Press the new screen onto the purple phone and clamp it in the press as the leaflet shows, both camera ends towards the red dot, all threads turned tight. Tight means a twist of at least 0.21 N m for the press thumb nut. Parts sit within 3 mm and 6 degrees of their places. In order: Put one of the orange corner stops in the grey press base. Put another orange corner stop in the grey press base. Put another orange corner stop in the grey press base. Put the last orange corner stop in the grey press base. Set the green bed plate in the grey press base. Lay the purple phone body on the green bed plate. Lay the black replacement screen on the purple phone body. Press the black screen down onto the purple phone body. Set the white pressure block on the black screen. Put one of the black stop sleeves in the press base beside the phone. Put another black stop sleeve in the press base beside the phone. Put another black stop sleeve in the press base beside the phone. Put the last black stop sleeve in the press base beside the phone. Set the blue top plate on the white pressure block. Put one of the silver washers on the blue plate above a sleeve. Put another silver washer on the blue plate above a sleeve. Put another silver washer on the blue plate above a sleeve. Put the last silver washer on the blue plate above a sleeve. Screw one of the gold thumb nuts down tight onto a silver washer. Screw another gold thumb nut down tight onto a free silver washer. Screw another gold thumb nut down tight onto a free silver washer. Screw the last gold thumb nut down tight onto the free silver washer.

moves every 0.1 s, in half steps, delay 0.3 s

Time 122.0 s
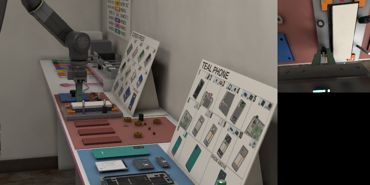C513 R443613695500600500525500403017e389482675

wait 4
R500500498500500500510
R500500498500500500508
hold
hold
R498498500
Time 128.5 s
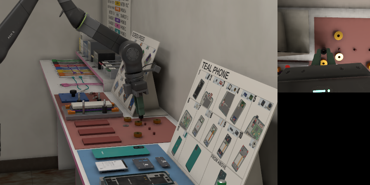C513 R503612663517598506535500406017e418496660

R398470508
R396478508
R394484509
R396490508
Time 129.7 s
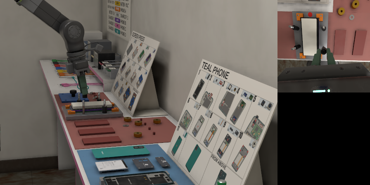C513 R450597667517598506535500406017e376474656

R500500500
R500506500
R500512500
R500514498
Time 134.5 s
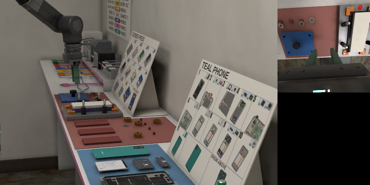C513 R437598721506600501528499404041e377480680

R483520562501502506500
R490520534
R496512513
R498504502500500500500
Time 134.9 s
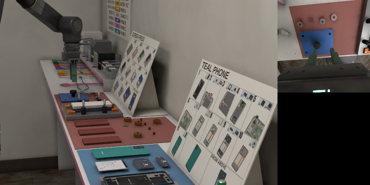C513 R432601742501600499526499403041e379486692

hold
hold
hold
hold
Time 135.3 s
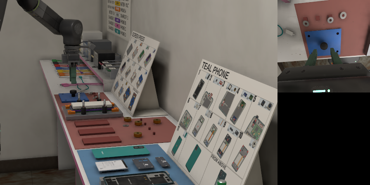C513 R431604745500600500525500403041e380487694

R499496496
R501496494
hold
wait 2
R500520498
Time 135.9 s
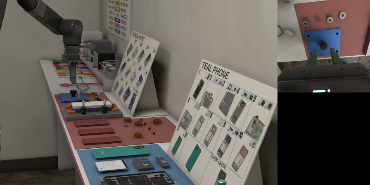C513 R431604744500600500525500403041e380487694

R500542498
R500556498
R500554498
R500540498
R499524496
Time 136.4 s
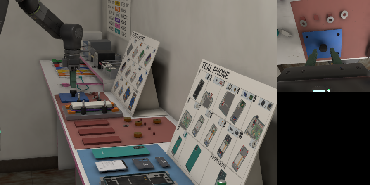C513 R431611744500600500525500403041e382490697

hold
R498502498
hold
R500498498500500500460
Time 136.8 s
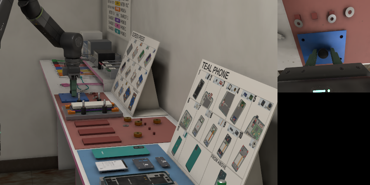C513 R431618744500600500525500403041e384492700

hold
R500498498
hold
hold
hold
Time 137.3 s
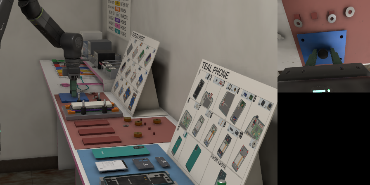C513 R431618744500600500525500403041e384492701

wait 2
R499480496
R501458492
R510434474
R520424452
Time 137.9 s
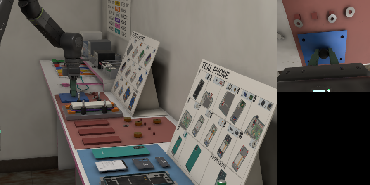C513 R431617744500600499525500403029e384492700

R530432428
R536448414
R538464406
R540474404
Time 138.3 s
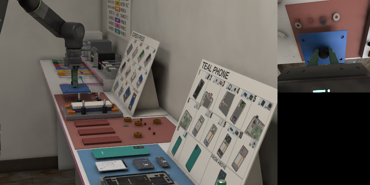C513 R435603735500600500525500403029e381485689

R539480402
R541484399
R541488399
R541494401
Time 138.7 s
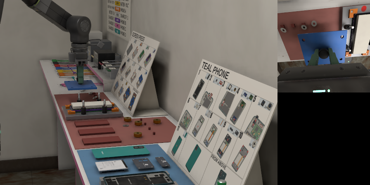C513 R444597714500600500525500403029e382480677

R538496406
R536500414
R526506439
R514510463500500500500
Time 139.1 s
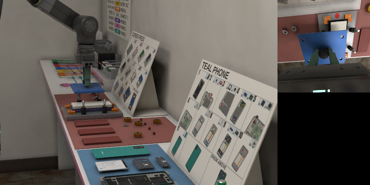C513 R453596693500600500525500403029e385479668

R505506483
hold
hold
hold
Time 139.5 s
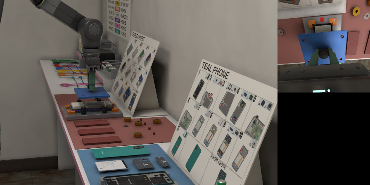C513 R457598683500600500525500403029e388480666

hold
hold
R498496500
hold
R498496500
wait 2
R498498500
R498502500
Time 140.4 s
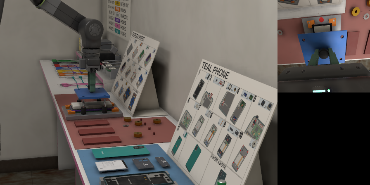C513 R457598684500600500525500403029e388480666

R496506501
R496508499
R498508498
R500508498
R500508500
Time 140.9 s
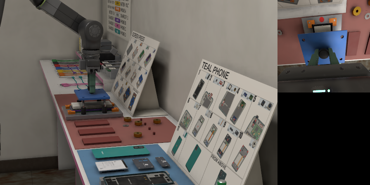C513 R456600684500600500525500403029e389480666

R498508500
R498508500
R498506498
R498506498
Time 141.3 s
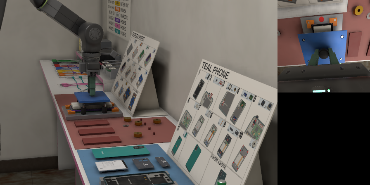C513 R456603684500600500525500403029e391481667

R498508498
R498508498
R498508498
R498506500
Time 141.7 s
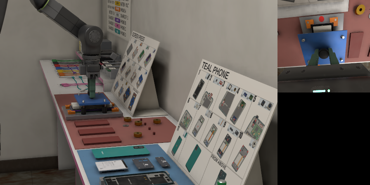C513 R456605684500600500525500403029e392482668

R498504500
hold
R500498498
R500498498
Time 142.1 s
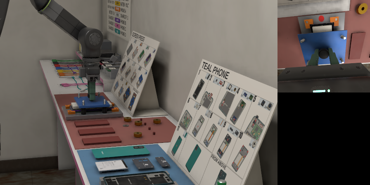C513 R456607684500600500525500403029e393482669

hold
R498498500
R498500500500500500511
hold
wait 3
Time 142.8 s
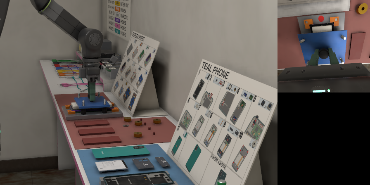C513 R456607684500600500525500403033e393482669

hold
R498478498
R498456500500500500490
R499446508
R500450524
R502466559
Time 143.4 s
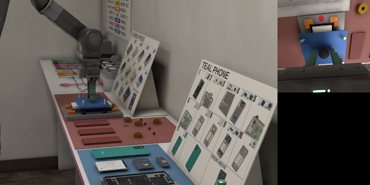C513 R456604684500600500525500403040e391481667

R504486591
R507500606
R507506610
R505514611502500500500
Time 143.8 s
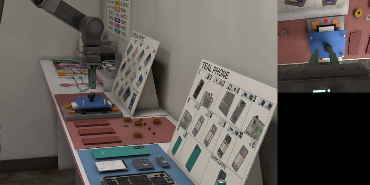C513 R457596693500600500525500403030e388481671

R505522609
R505536599
R504548581
R503548550
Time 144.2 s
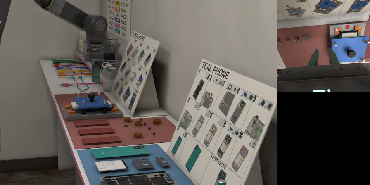C513 R459598717500600500525500403030e393487683

R500538520
R498520502
R500506498
R500500498
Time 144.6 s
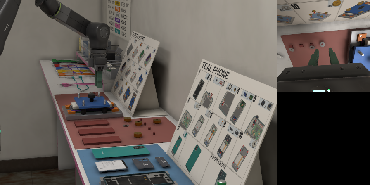C513 R460608732500600500525500403030e397494693

hold
hold
hold
R499498496
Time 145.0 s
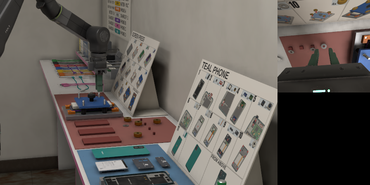C513 R460610733500600500525500403030e398495693

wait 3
R500512498
R500530498
R499538496
R500536498
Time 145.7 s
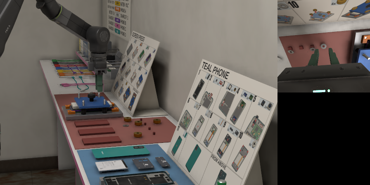C513 R460610732500600500525500403030e398495694

R498528498
R498520498
hold
hold
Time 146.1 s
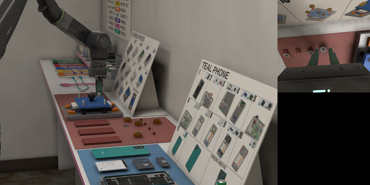C513 R460618732500600500525500403030e401498696

R500498498500500500470
hold
hold
hold
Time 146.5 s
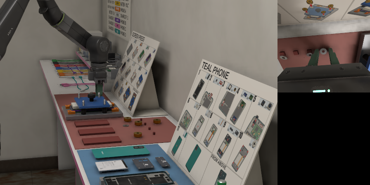C513 R460620732500600500525500403030e401499697

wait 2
R500482498
R501462494
R510442476
R520434454
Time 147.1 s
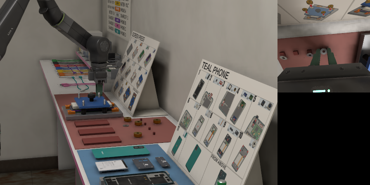C513 R460620732500600500525500403021e401498696

R527442432
R530456417
R530468407
R525476402
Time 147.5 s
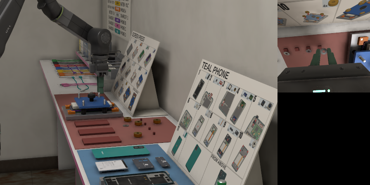C513 R463608725500600500525500403021e399492688

R519484399
R515488400
R508492399
R502494398
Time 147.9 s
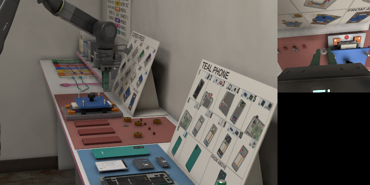C513 R469601705500600500525501403021e399488677

R497498405
R493502416
R491508439
R493510463
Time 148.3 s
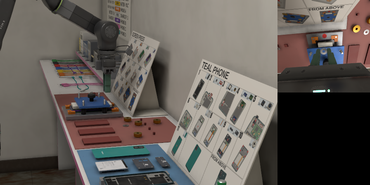C513 R471600684500600500525501403021e399485667

R497506484
hold
hold
R498500500
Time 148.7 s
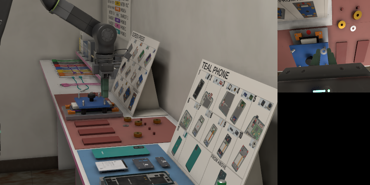C513 R470602672500600500525500403021e399484663

hold
R498500500
hold
hold
R498500500
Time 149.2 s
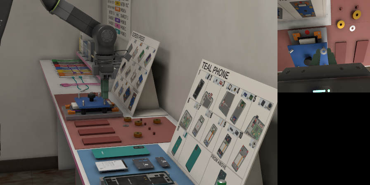C513 R470602672500600500525500403021e399484663

R498502500
R498506500
R498508500
R498508500
R498510500
R498510500
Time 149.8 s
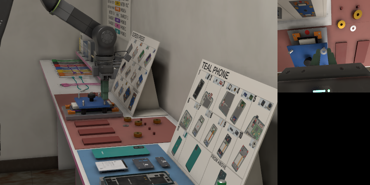C513 R470604672500600500525500403021e400485664

R498510500
R498508498
R498508498
R498508500
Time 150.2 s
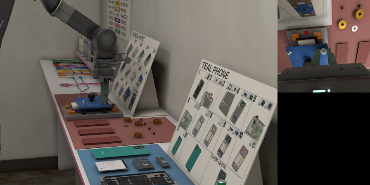C513 R470606672500600500525500403021e401485664

R500506500
R500504500
R498502500
hold
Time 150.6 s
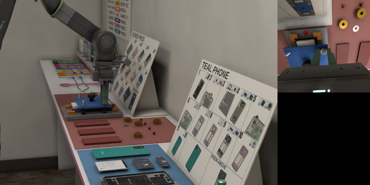C513 R469608672500600500525500403021e402486665

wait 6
R498498498500500500510
R498498498500500500509
hold
R498498500
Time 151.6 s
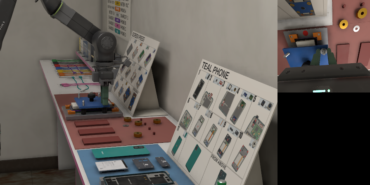C513 R469608672500600500525500403021e402486665

hold
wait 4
R498478500
R500456498
R511442494
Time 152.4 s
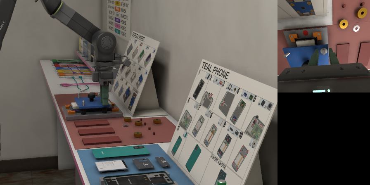C513 R469608672500600500525500403030e402486665

R526444487
R551462467
R571486445
R574508424
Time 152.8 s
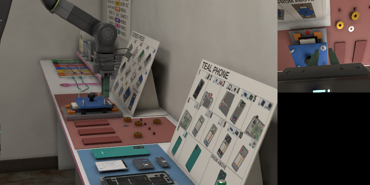C513 R472598671500600500525500403030e398484662

R560524414
R538546418
R521560433
R507558460
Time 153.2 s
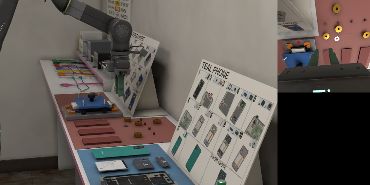C513 R487598656499600500525500403030e409489657

R501542482
R497522496
hold
hold
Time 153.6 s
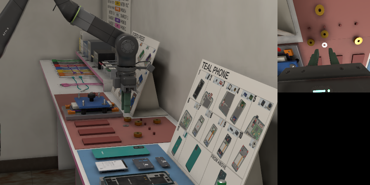C513 R490610646499600500525500403030e417495654

hold
R500514500
R500530500
R498538498
R498536498
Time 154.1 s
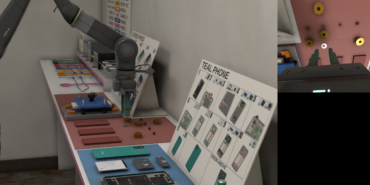C513 R490611646500600500525500403030e418495654

R498530500
R498520500
R498508500
hold
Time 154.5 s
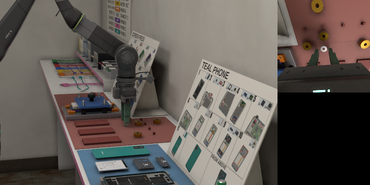C513 R490619646500600500525500403030e422499654

hold
R498498500500500498470
hold
R498498500500500500500
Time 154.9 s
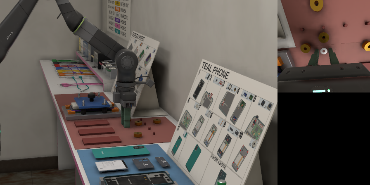C513 R490621646500600500525500403030e422499654

hold
hold
hold
hold
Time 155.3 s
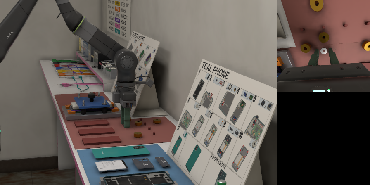C513 R490621646500600500525500403030e422499654

hold
hold
hold
hold
hold
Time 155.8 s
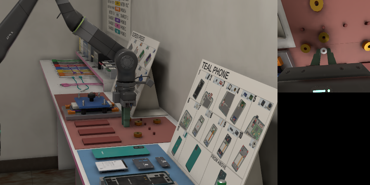C513 R490621646500600500525500403020e422499654

R498482500
R497462505
R487440521
R477430541
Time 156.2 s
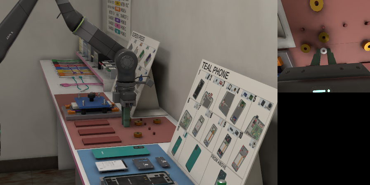C513 R490620646500600500525500403019e422499654

R466436561
R460450574
R456464583
R453474588
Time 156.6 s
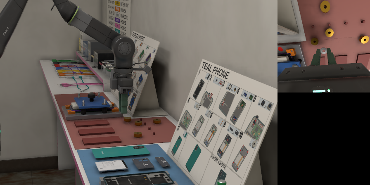C513 R486607654501600500525500403019e412491657

R451482588
R451486590
R451492590
R453494588
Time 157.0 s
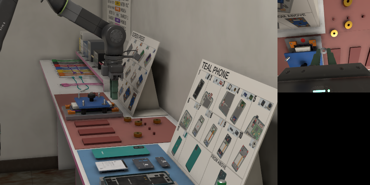C513 R476601673500600499525499403019e402486664

R454498583
R460502574
R471508552
R481510530
